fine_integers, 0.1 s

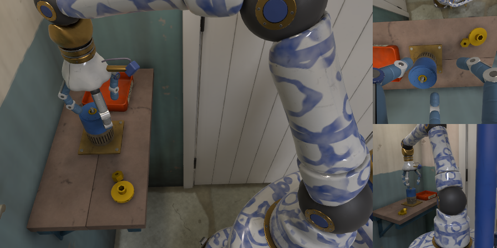R 396 -353 148, -1 0 -100, 77 64 -1, 79, tips 0 -48 147, 41 24 147, -41 24 147. Base. Camera 363 114 632, -21 -59 -78, -94 33 1
39639,-35284,14799,-13325,-28317,33,7948,0,-4798,14668,4140,2352,14661,-4142,2353,14665,0,0,0

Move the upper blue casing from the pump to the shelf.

40473,-36902,14475,-15657,-27171,107,8083,0,-4855,14671,4222,2384,14660,-4228,2378,14663,-8,10,0
